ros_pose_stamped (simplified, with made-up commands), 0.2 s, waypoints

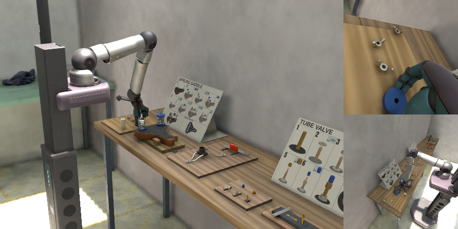R 480 261 15, 1 1 -100, 74 67 1, 42, tips 15 13 124, 24 70 125, 6 70 125, -10 41 59, -22 41 53. Base. Camera -670 -1841 867, 52 79 -32, 83 -55 -1
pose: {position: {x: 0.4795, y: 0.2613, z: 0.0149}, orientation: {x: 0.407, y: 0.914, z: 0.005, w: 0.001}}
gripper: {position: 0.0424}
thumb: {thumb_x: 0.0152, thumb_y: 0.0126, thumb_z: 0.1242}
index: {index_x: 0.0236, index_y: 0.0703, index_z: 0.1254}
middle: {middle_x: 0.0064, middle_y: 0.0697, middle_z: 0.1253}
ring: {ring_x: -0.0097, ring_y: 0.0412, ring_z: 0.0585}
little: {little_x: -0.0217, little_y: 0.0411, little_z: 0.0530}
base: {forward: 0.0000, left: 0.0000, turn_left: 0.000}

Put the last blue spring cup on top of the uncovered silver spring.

pose: {position: {x: 0.4663, y: 0.2326, z: 0.0772}, orientation: {x: 0.407, y: 0.914, z: 0.008, w: 0.003}}
gripper: {position: 0.0286}
thumb: {thumb_x: 0.0153, thumb_y: 0.0197, thumb_z: 0.1236}
index: {index_x: 0.0239, index_y: 0.0680, index_z: 0.1255}
middle: {middle_x: 0.0064, middle_y: 0.0667, middle_z: 0.1242}
ring: {ring_x: -0.0097, ring_y: 0.0409, ring_z: 0.0588}
little: {little_x: -0.0214, little_y: 0.0411, little_z: 0.0529}
base: {forward: 0.0005, left: -0.0003, turn_left: 0.000}
